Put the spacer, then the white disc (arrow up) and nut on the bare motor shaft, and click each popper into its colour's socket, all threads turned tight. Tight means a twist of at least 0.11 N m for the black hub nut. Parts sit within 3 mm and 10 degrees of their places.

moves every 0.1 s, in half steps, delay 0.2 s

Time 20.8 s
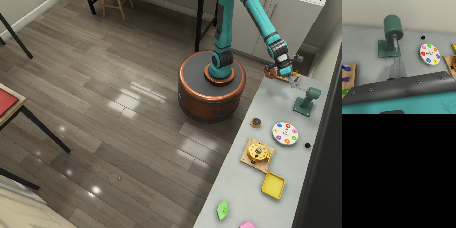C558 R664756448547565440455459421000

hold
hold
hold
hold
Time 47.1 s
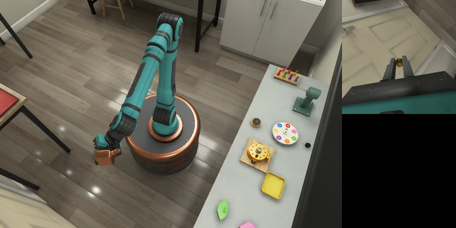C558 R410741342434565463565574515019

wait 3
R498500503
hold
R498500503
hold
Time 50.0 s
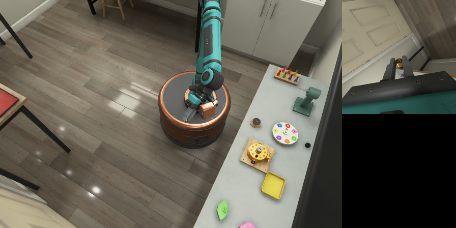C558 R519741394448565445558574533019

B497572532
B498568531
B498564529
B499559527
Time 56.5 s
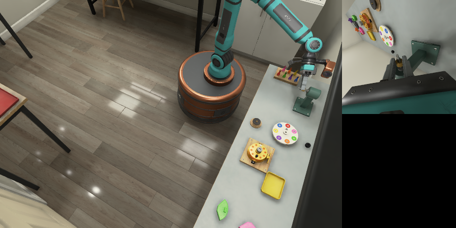C558 R674755442485565425533574558019

R509496495
R507496495
hold
hold
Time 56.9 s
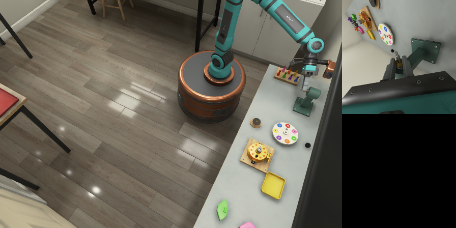C558 R676755441485565425533574558019

R500496500
R499498502498498499517
hold
hold
R497496500
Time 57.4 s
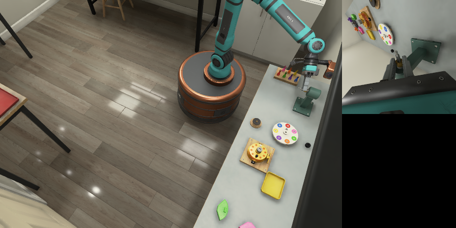C558 R676755441485565426533574558033

hold
hold
hold
hold
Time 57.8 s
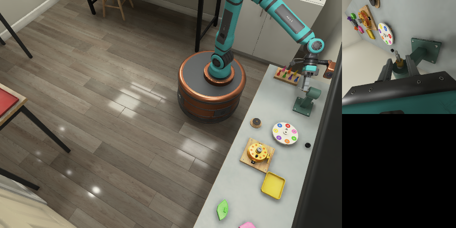C558 R676755441486565425533574558036

hold
hold
R500496503
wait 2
R497494508
R494488513
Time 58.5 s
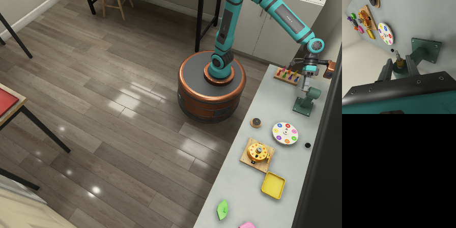C558 R676755441486565425533574558036

R488476524501502498500
R483462530501502496500
R473446527503506492500
R462432513506512489500
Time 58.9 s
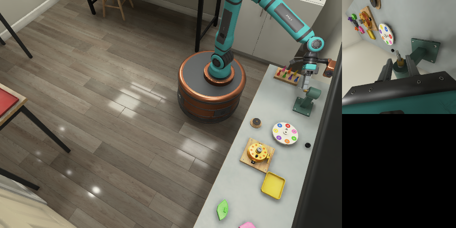C558 R675752444486565426534574558036

R448430482514520488500
R440438450521526486506
R437456419528530487500
R437476396531532487500
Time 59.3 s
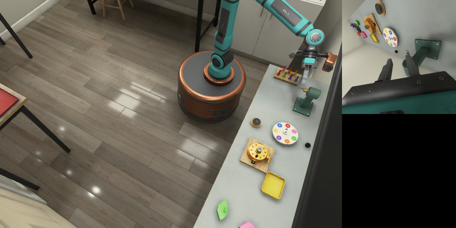C558 R667742441483572432544567560042

R441496381536530487500
R445512374537528486500
R450526373541524484500
R455538374541520481500
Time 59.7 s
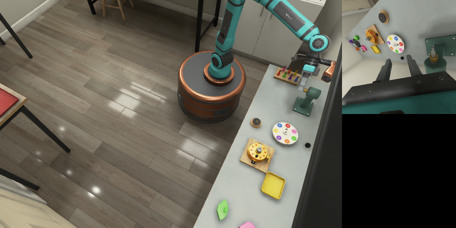C558 R659741426480583448557553562042

R461550379542516480500
R463562386542512477500
R469576398542510477500
R474586410543506475500
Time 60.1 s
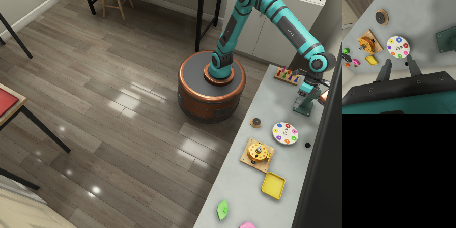C558 R652748406485594470568532566042

R479592430540504478500
R486592448535502482500
R491580470526500487500
R497564485517500491500
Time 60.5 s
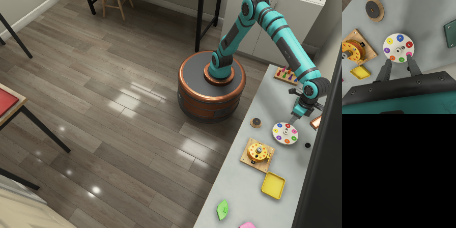C558 R648762393496600492573508568042

R497544495
R498526499
R499514502
hold
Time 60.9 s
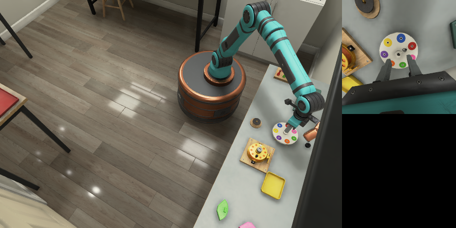C558 R648772391500600500573500568042

R500498503500500500500
hold
hold
hold
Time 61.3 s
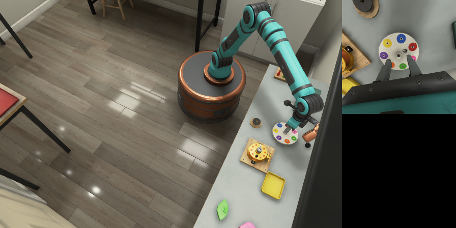C558 R648772391500600500573500568042

hold
R499504502
R499512502
R499526502
R499536502
R499540502
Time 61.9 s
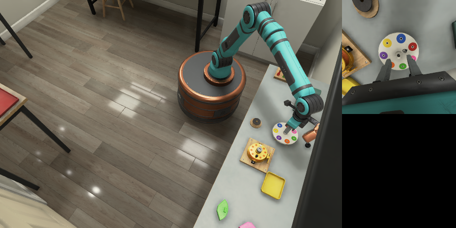C558 R648774391500600500573499568042

R499536502
R499526502
R499516502
hold
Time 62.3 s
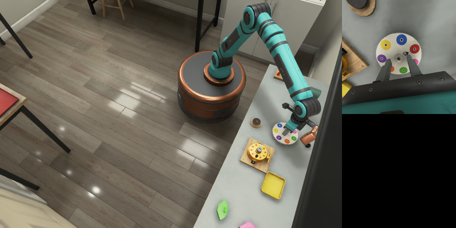C558 R648780391500600500573499568042

hold
hold
R500498503500500500460
R500496503500500500460
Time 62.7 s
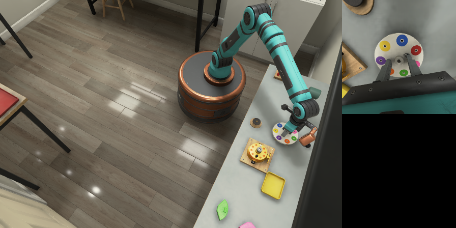C558 R648782391500600500573500568042

R500496503500500500471
hold
hold
hold
hold
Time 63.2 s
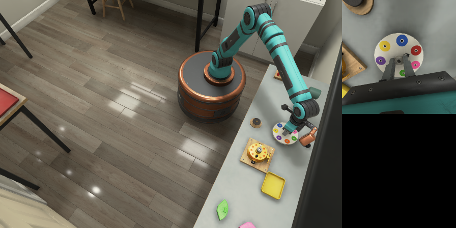C558 R648782391500600500573499568023

hold
R499492502
R499488502
R499474504500502497500
R501462508499504492500
R503448518498510480500
R506438528501516467500
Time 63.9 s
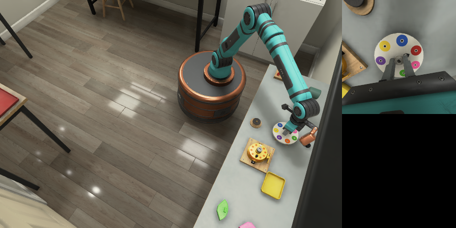C558 R648778391502600500574498568023

R510436542502524453500
R512438553506530441500
R514444565510534433500
R514448572512536430500
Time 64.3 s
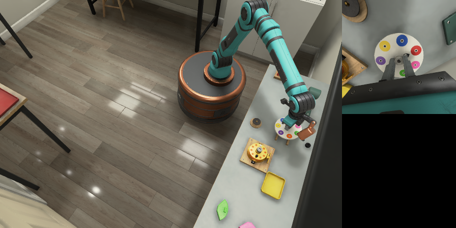C558 R650771396522598500578483560023

R514454578515538430500
R514458582516542431500
R512464584519544431500
R511466586519544431500
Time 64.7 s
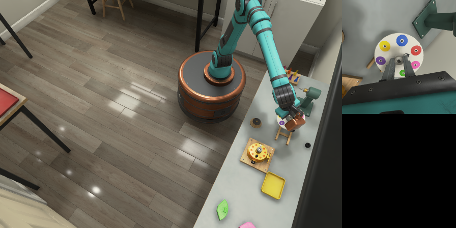C558 R652763407556583498576450542023

R510470584522546431500
R510472587522546431500
R510474587524548432500
R509476589524550432500
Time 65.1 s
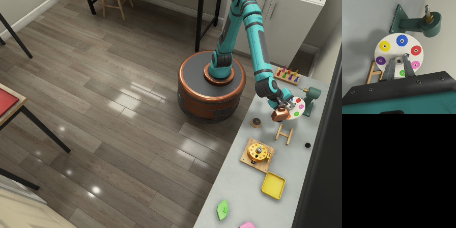C558 R654759420581558488559421518023

R509478589525550433500
R510480590528550433500
R513482590528548436500
R517486588527544437500
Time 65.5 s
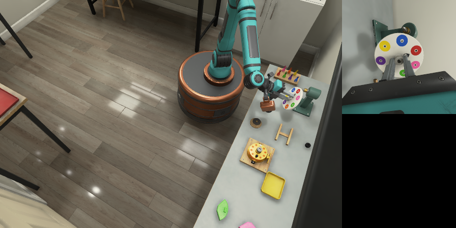C558 R657756435591525468524403491023

R524488578525536446500
R530492562521528455500
R533494542515516468500
R533498523509508482500
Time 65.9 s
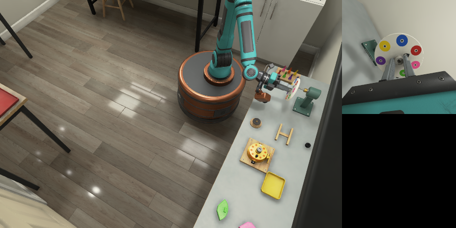C558 R660754446588506453495403478023

R525498510
R517498501
hold
R503496500498500499500
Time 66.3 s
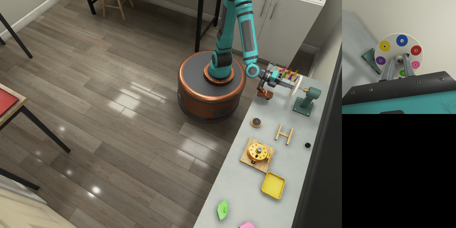C558 R665754448587501450486404474023

hold
hold
hold
hold
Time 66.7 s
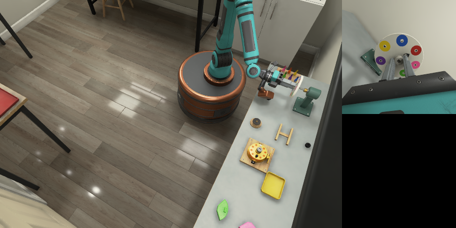C558 R665754448587500450486404475023

R500496503
R502494501501500498500
R506494499
R510494497
R512494497
R514496496
R514496496
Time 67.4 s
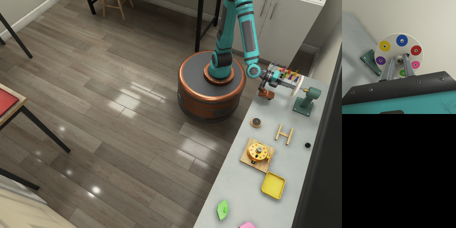C558 R666754448587500450485405474023

R512496494
R515496494
R512496494
R512496494
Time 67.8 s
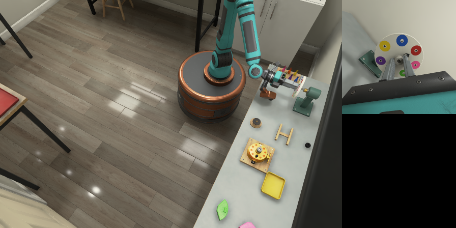C558 R668754447587500450485405474023

R512496494
R516496492
R499498502
R499496502
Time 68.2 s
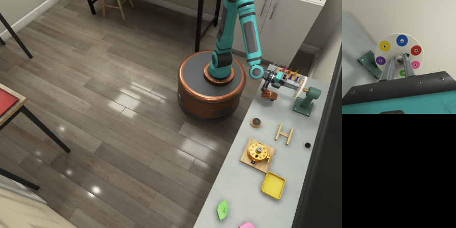C558 R669754446587500450485405474023

hold
hold
hold
hold
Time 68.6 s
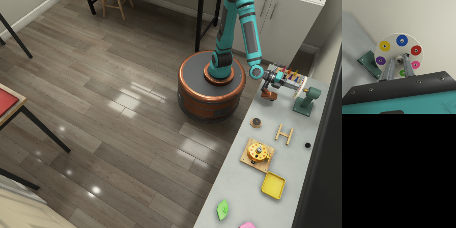C558 R669754446587500450485405474023

hold
R502496501
R503496500
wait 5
R504496501
hold
R503494500
hold
R501494498
hold
R502496497
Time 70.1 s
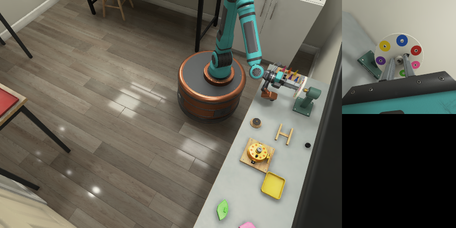C558 R669754446587501451486405474023

R502498497
R501498498
hold
R503498500
R504498501
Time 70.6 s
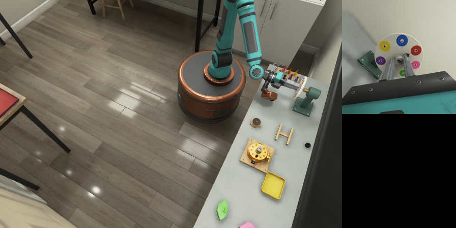C558 R669754446587500451485405474023

R505500504
R505498504
R505496504
hold
R500494503
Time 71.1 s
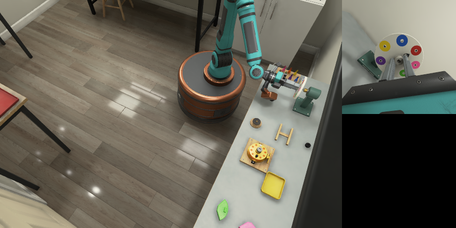C558 R670754446587500450485405474023

R502494501
R503496500498500499500
R506496499
R507496498500502500500
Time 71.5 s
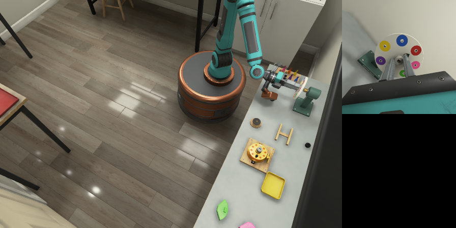C558 R670754446587501450486405474023

R507496498
R507498498
R507498498
R507498498500500500500
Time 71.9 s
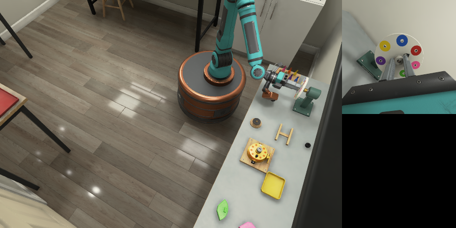C558 R671754445586501449486405474023

R507498498
R505498497
R507498498
R508498496
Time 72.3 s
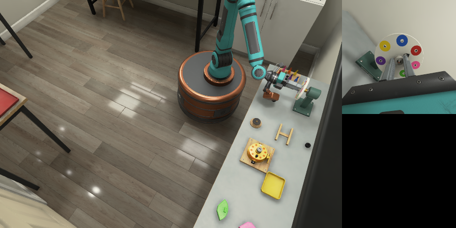C558 R672754445586501449486405473023

R508498496
R507498498
R507498498
R507498498
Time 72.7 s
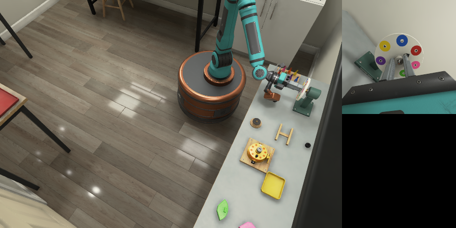C558 R673754444586501450486405473023

R508498496
hold
R508496496498500499500
R507496498
hold
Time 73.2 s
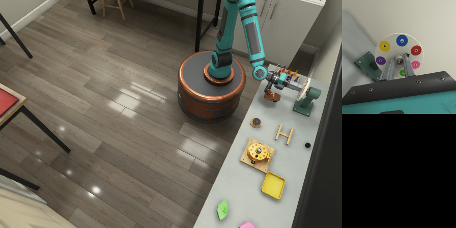C558 R673754444586501450486405474023

R506496499500500497500
R499498502500500500500
hold
hold
hold
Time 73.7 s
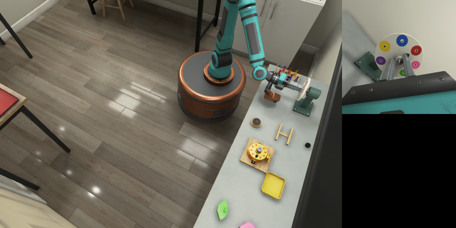C558 R673755444586500450485405474023

hold
R500496503500500500517
hold
hold
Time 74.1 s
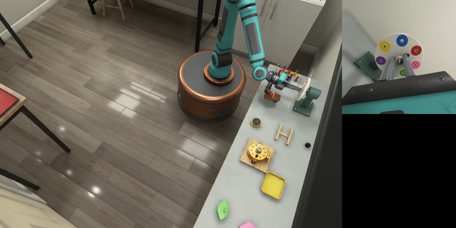C558 R673754444586500450485405474040

hold
hold
R499498502
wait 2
R493498505
R486496512
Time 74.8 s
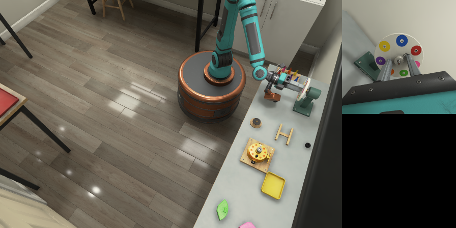C558 R673754444586501450485405474040

R471494520
R456490526499500502500
R439482528501498506500
R427474524501492511500
